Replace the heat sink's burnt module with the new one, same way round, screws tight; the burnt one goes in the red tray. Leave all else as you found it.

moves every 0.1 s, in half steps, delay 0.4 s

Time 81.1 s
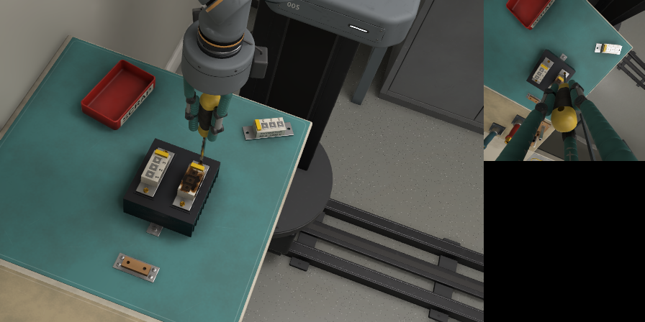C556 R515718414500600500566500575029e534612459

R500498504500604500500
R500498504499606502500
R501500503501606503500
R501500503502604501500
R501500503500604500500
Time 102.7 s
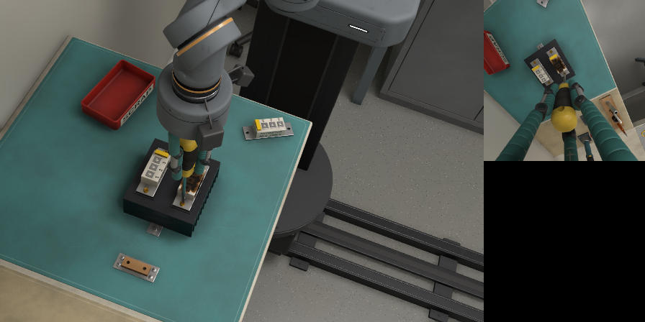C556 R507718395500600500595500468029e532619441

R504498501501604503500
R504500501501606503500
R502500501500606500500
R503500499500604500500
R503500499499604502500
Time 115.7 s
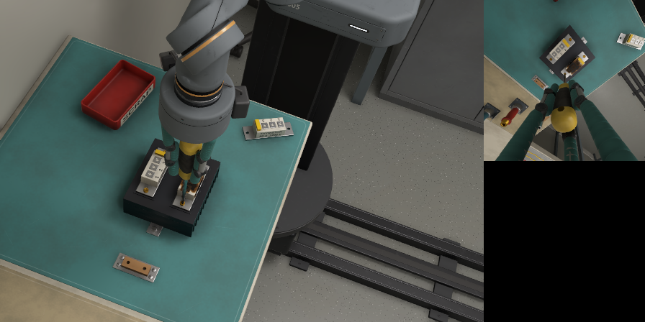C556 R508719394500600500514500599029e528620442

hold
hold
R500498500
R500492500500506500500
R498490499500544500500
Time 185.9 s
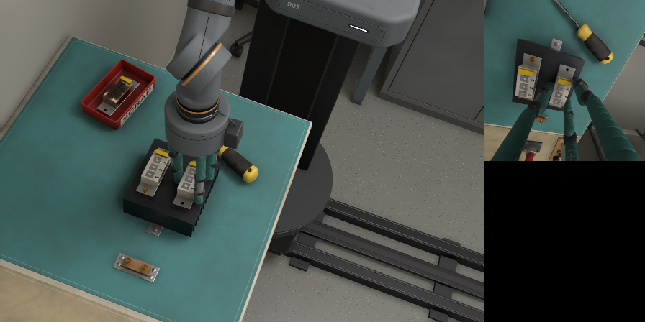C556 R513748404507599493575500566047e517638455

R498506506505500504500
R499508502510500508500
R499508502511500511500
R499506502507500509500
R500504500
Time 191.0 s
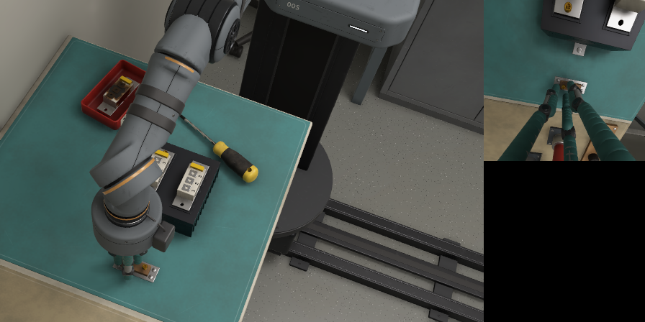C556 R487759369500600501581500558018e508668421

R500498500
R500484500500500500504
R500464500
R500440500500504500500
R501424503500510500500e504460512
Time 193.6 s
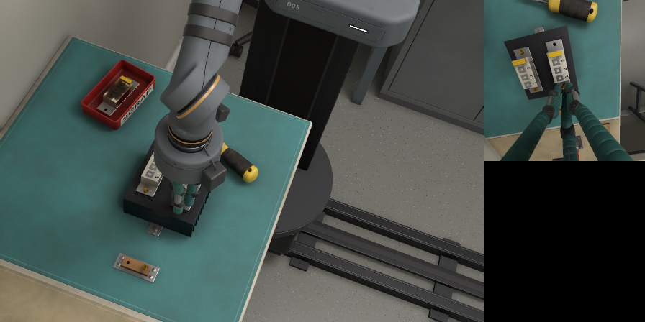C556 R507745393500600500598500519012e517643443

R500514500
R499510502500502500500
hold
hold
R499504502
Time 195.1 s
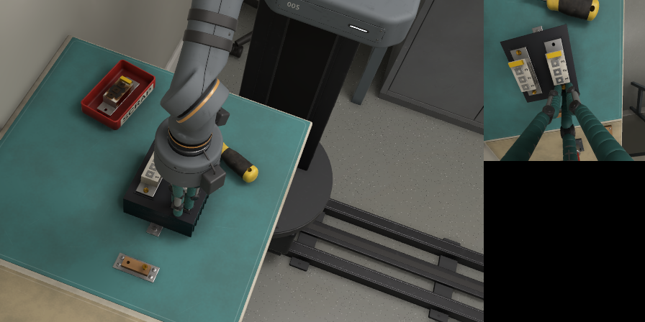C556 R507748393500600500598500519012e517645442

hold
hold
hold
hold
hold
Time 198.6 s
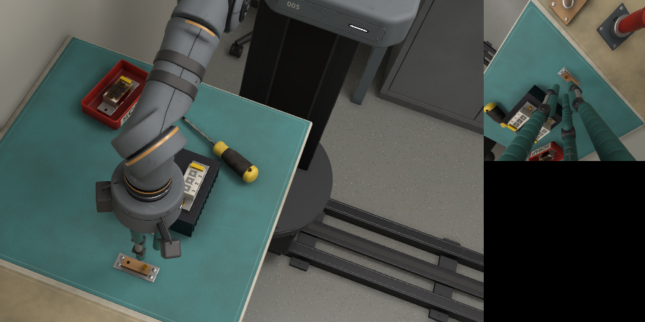C556 R494745371500600500447500415022e511659425

R499514502
R500504500
hold
hold
R500512500
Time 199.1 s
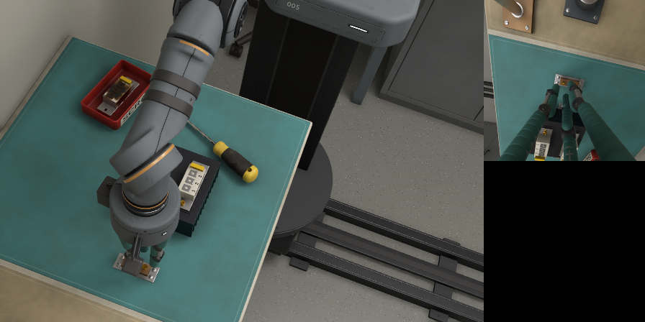C556 R493753370500600500419500442022e511664424

R501524498
R501526498
R500520500
R500510500
R500504500
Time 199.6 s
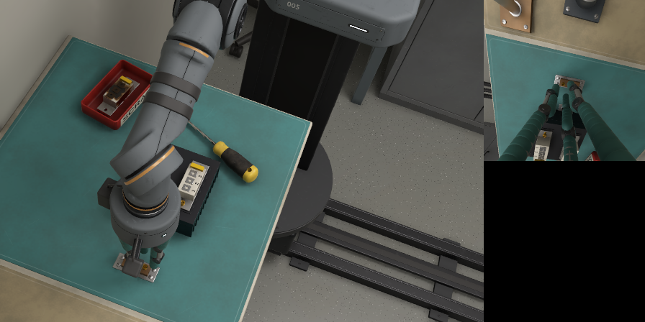C556 R493756370500600500419500441022e511666424

hold
hold
R500500500500500500487
hold
hold
hold
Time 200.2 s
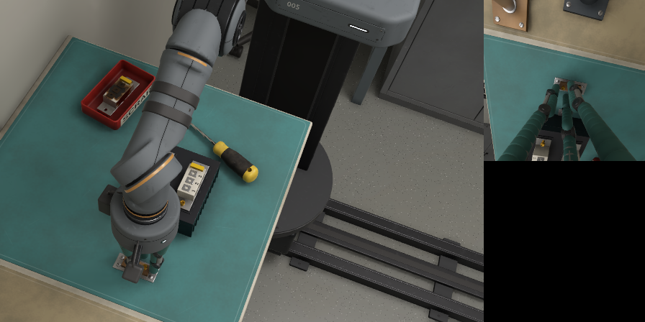C556 R493759370500600500419500441022e511668424

hold
hold
R500496500500500500496
R500482500
R499466502
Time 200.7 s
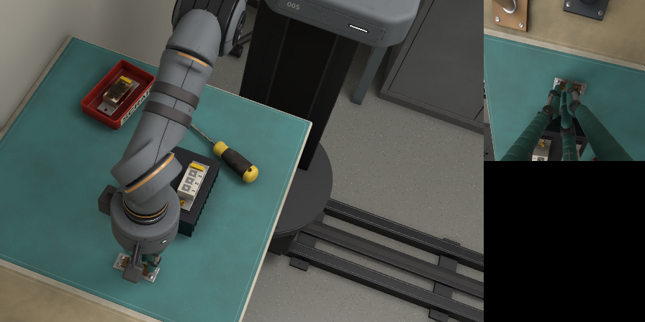C556 R493759370500600500419500441011e511668424

R499444502500502500500
R501428503502506501500
R505424510502510501500
R511432521502514501500e506456522
R518446537500516500500e505458536
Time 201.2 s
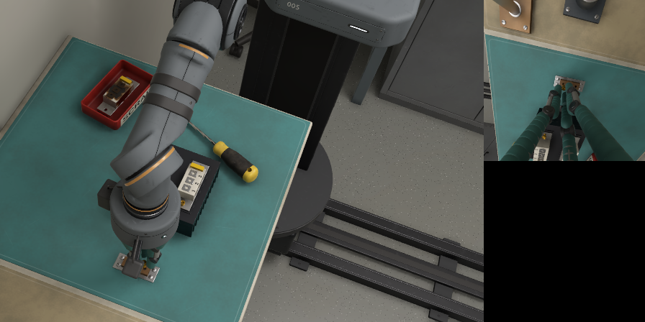C556 R493751370500600499419500442011e511663425

R524464554501514498500
R534482573501516498500
R540494584503518499500
R542498590503520499500
R540500589501520498500
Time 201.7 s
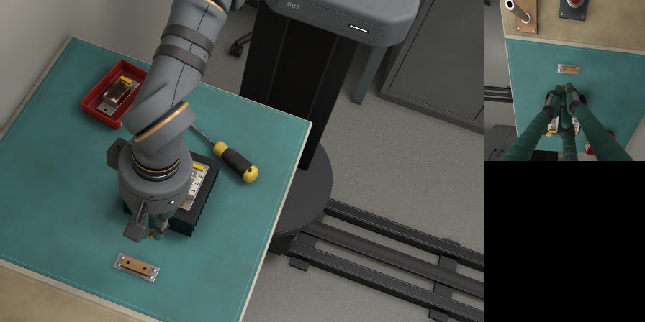C556 R497735378500600499412499452011e513650434

R540502589501518498500
R540502589503518499500
R536506578503518499500e522478560
R531514564503514499500e519492546
R519530540503510499500
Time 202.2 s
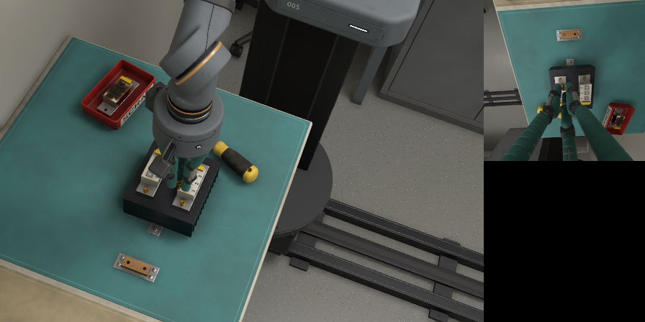C556 R508734402500600499405499469011e518637456

R510542519501506498500
R504544506
R500534500
R500518500
R500506500
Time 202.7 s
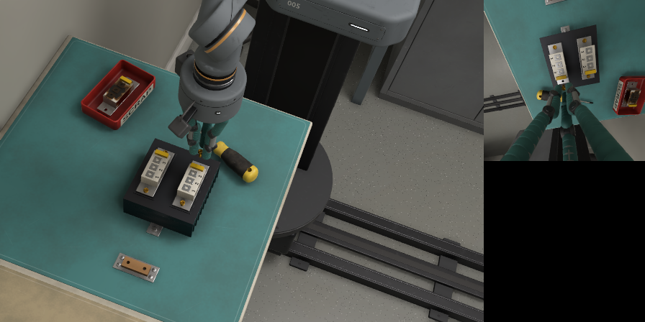C556 R515740417500600500402500481011e522636466

hold
hold
hold
R499504497
R499508497
R500512500
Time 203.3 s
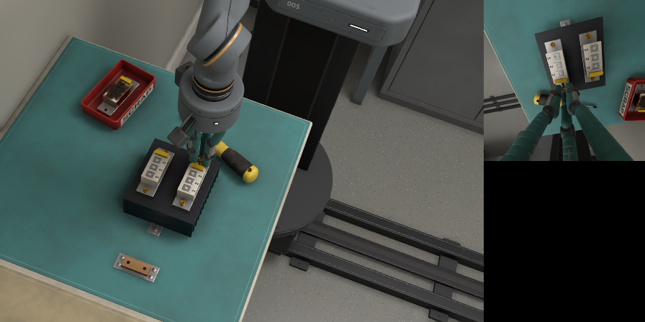C556 R515745417500600500402500481011e522638465

R502512501
R502512501
R500510500
hold
hold
R499502502
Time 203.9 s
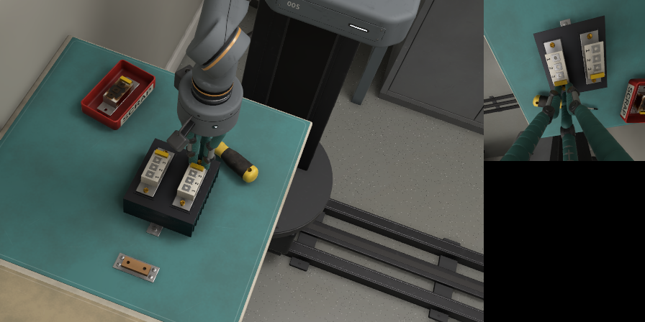C556 R515747416500600499402500481011e522639464

R499496502
hold
R499498502
R499506502
R499512502
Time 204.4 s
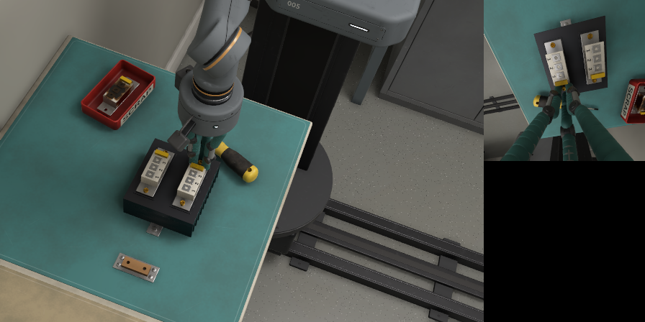C556 R515747416500600500402500481011e522639464

R497510501
hold
hold
R497502501
R497496501
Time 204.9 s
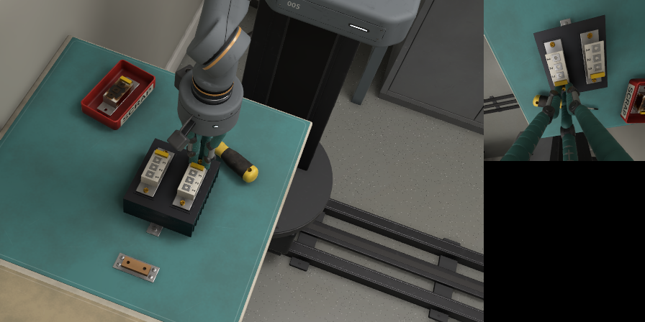C556 R515747416500600499402500481011e522639464

R498496499
hold
R498506499
R498512499
R498510499
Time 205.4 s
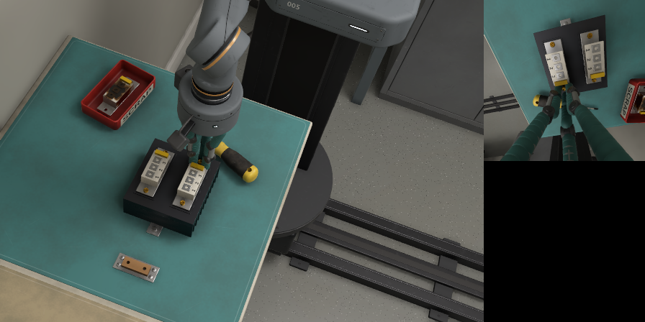C556 R515747416501600500402501480011e522639464

hold
hold
R498502499
R498496499
hold
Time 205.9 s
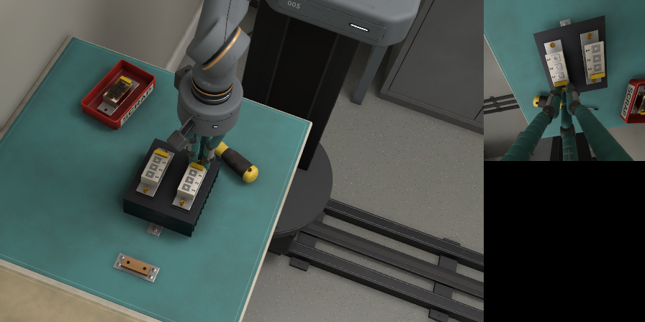C556 R515747416500600499402500481011e522639463

R498498499
R498506499
R498512499
R498510499
hold
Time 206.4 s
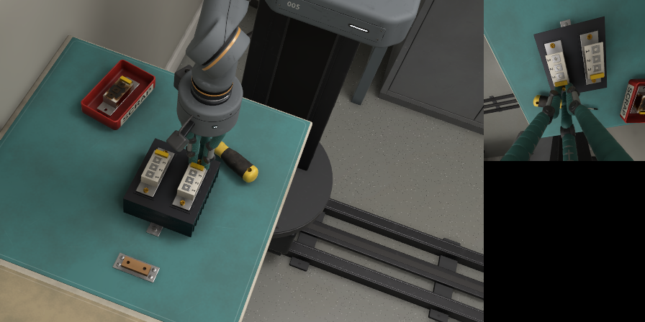C556 R515747416500600500402500480011e522639463

hold
R498502499
R498496499
R499496502
R500498504
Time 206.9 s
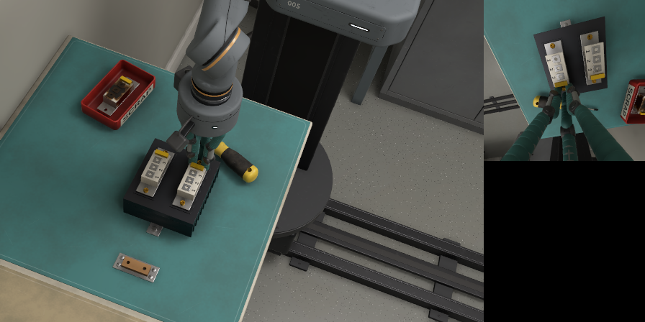C556 R515747416500600499402500481011e522639463

R500506504
R501512503
R499510502
hold
hold
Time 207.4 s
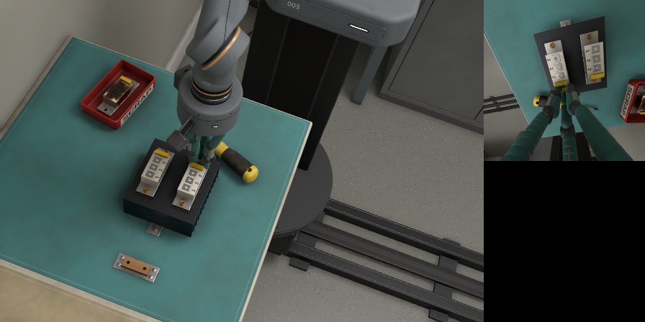C556 R515747416500600499402500481011e522639464

R499502502
R499496502
R501496503
hold
R501506503
R501512503
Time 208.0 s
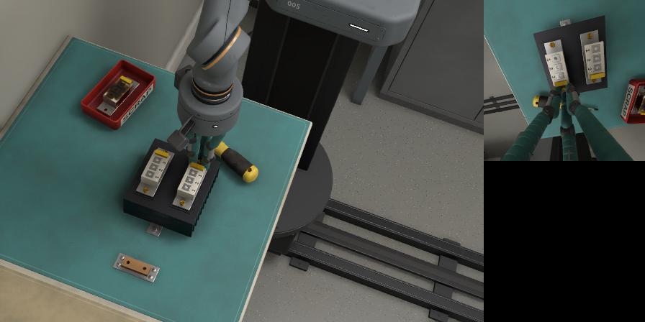C556 R515747416500600499402500481011e522639464

hold
hold
R501502503
R501496503
R500496504
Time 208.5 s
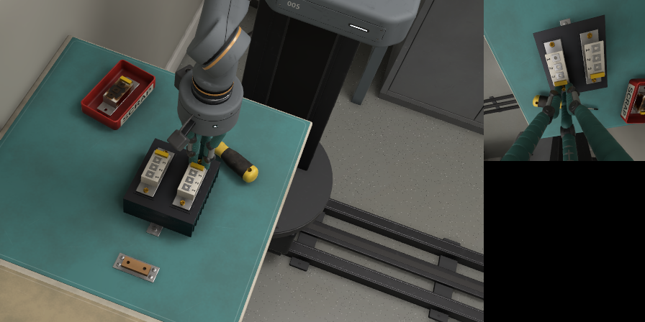C556 R515747417500600499402500481011e522639464

R502498505
R502504505
R501510503
R501510503
hold
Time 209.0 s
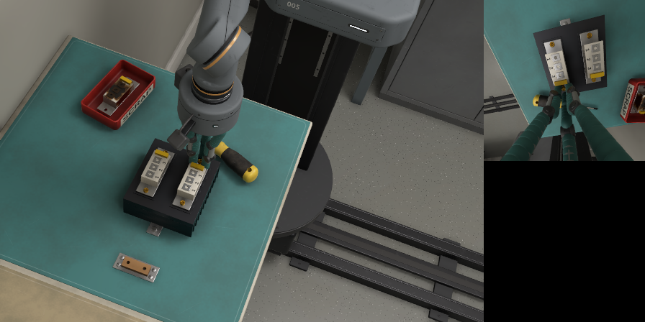C556 R515747417500600499402500480011e522638464

hold
R500504500
R501498498
R500498494
hold
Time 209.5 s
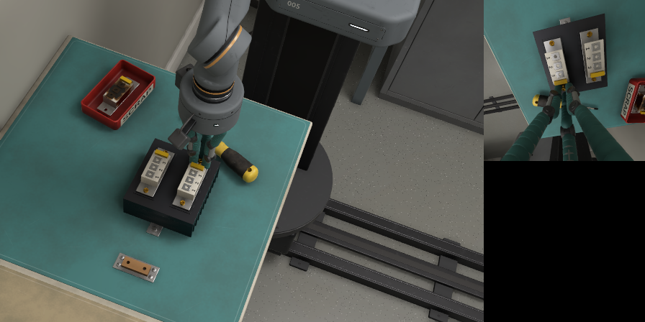C556 R515747417500600499402500481011e522638464

R500504496
R499508497
R500508500
hold
hold
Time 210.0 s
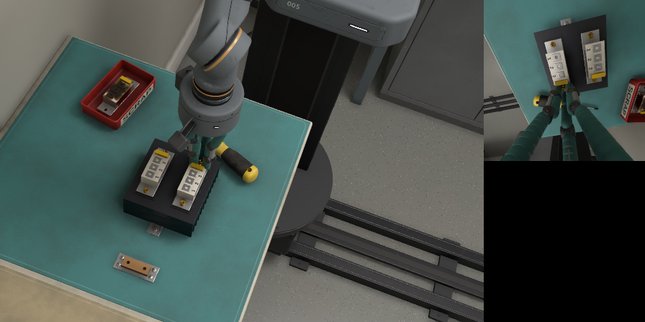C556 R515747416500600500402500481011e522639463

R498502499
R498496499
R499494497
R500496496
hold
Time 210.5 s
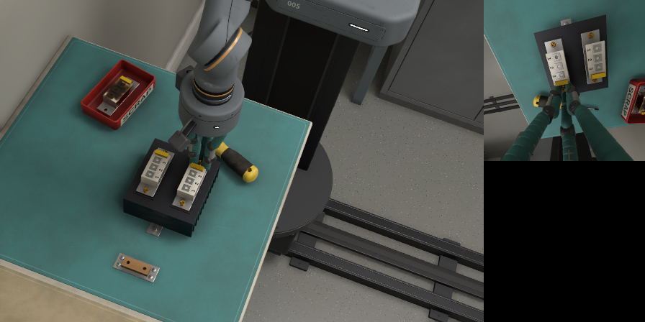C556 R515747416500600500402500480011e522639463

hold
R501500498
R502500501
R502502501
R499504502
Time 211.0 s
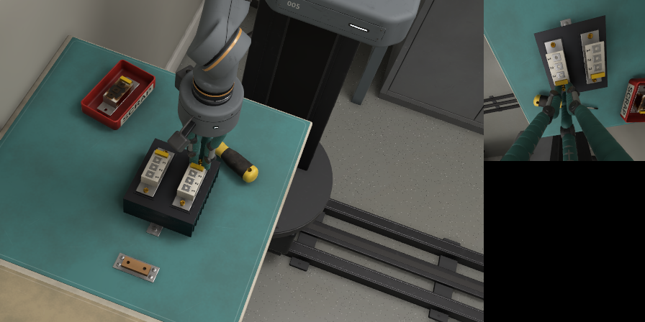C556 R515747416500600500402500481011e522639463

R499508502
R500508500
R500508500
hold
hold
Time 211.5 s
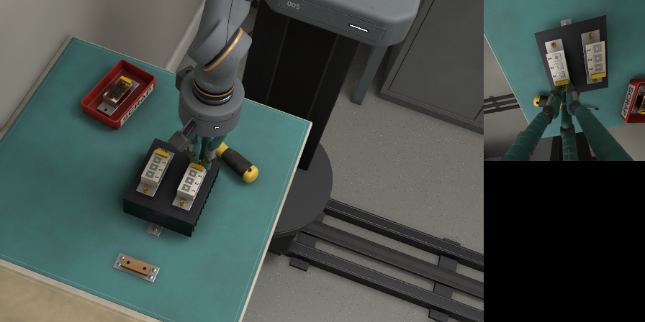C556 R515747416500600500402500481011e522639463

R501502503
R501496503
R502496501
R502498501
R502502501
R500506500
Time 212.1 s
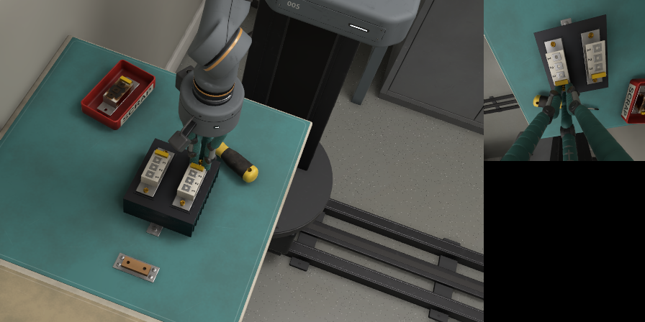C556 R515747416500600500402500481011e522638463

R500508500
R500506500
hold
hold
R500502500500502500519
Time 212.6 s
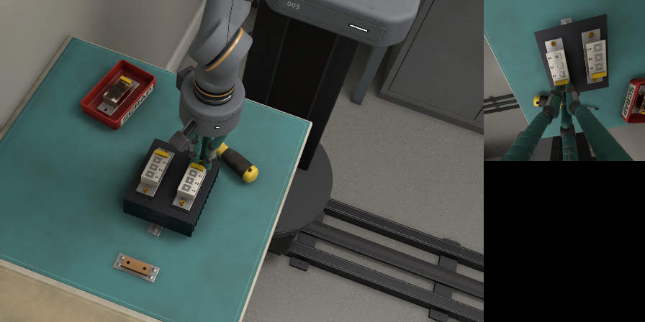C556 R516748416500600500402500481011e522639463

hold
hold
hold
hold
hold
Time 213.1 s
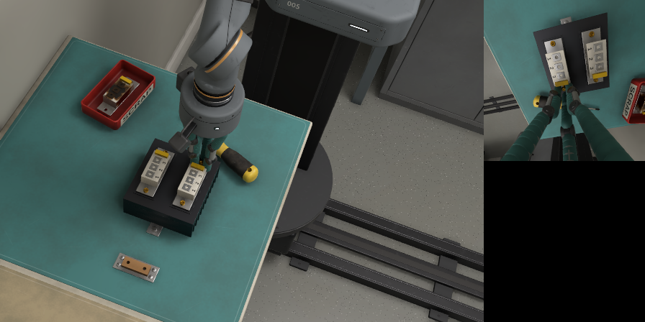C556 R516748417500600500402500481017e522639463

R500496500
R499482502
R501468503
R502458505
R500466504
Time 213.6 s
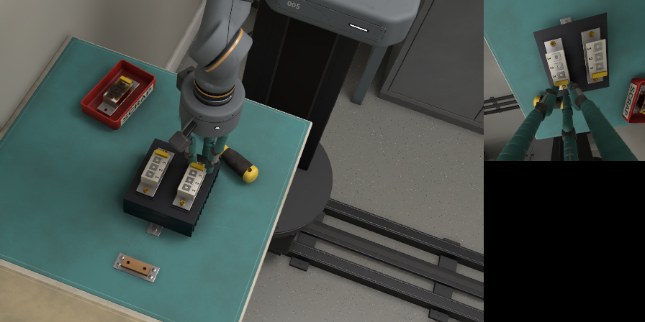C556 R516748417500600500402500481029e522639463

R500484500
Re501504503
hold
hold
hold
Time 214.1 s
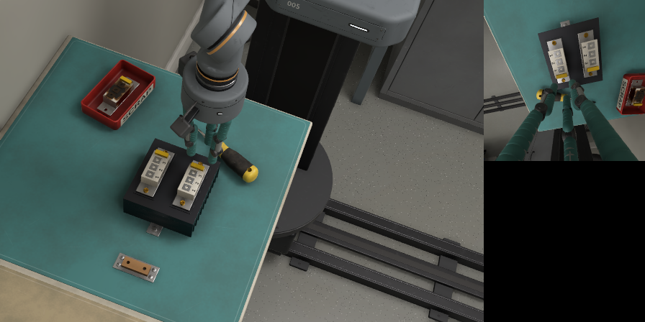C556 R516740418500600500402500481030e523634466

R519498501500494500524
R533496502500482500500
R532496502500454500500
R522498500500428500500
R517500500500416500500
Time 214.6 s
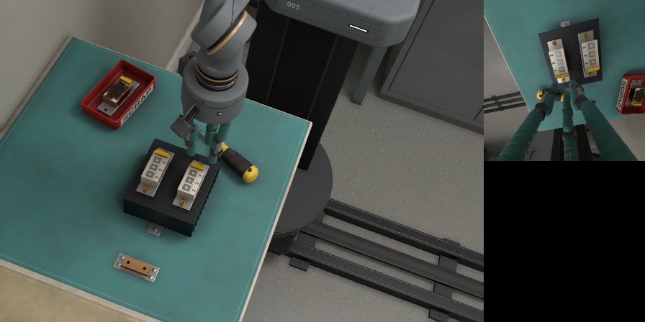C556 R517740417500600500402500480030e523634467

R514500501500414500500
R516500502501414498500
R516500502501414498500e506500500
R515500500500414500500
R515500500500414500500
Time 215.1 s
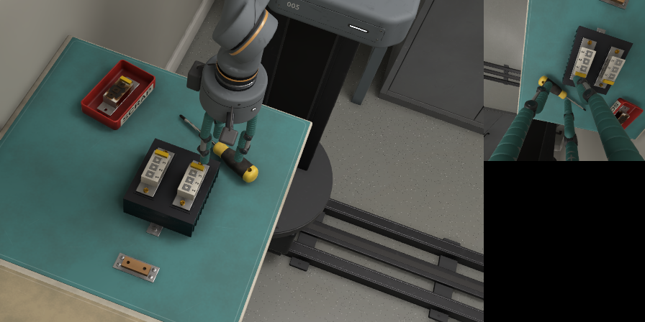C556 R524739418500600499434499425054e527631466

R517500500501414498500
R514502501501414498500
R514502501500414500500
R516500502500414500500
R515500500500412500500
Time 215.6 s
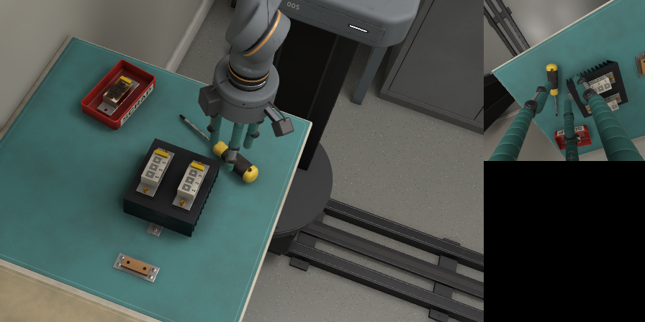C556 R528739418500600500510500401054e529630465

R515502500501414498500
R514504501503414499500e508504497
R515504500500414500500
R516506502500414500500
R514506501501414498500
